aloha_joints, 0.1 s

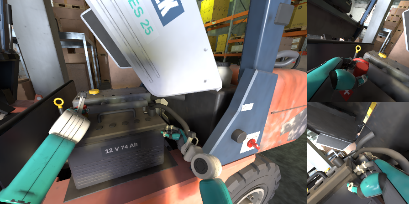R joints 34 12 13 102 46 -38 64, 498 -195 153, 67 73 11, 74 -68 -1, 22, tips 10 16 82, 14 47 83, 3 50 82, -8 48 80, -19 43 72. L joints 84 1 -34 54 -10 -54 122, 614 54 215, 83 -48 -28, -51 -86 -1, 22, tips 16 -24 82, 16 -56 83, 3 -56 84, -8 -70 80, -19 -69 68. Torso joints 156. Head -20 20. Camera 165 -35 393, 88 -32 -35, -34 -94 0
[1.467, 0.015, -0.593, 0.951, -0.182, -0.949, 2.126, 0.34, 0.016, -0.024, 0.082, 0.016, -0.056, 0.083, 0.003, -0.056, 0.084, -0.008, -0.070, 0.080, -0.019, -0.069, 0.068, 0.596, 0.210, 0.228, 1.786, 0.802, -0.664, 1.111, 0.35, 0.010, 0.016, 0.082, 0.014, 0.047, 0.083, 0.003, 0.050, 0.082, -0.008, 0.048, 0.080, -0.019, 0.043, 0.072, 0.156, -0.350, 0.348]

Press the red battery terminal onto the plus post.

[1.459, 0.017, -0.591, 0.957, -0.179, -0.957, 2.126, 0.11, 0.014, -0.035, 0.078, 0.015, -0.051, 0.083, 0.003, -0.050, 0.083, -0.008, -0.070, 0.080, -0.019, -0.069, 0.068, 0.601, 0.209, 0.224, 1.783, 0.799, -0.665, 1.111, 0.11, 0.011, 0.023, 0.080, 0.014, 0.039, 0.081, 0.003, 0.047, 0.081, -0.008, 0.048, 0.080, -0.018, 0.044, 0.072, 0.156, -0.351, 0.350]
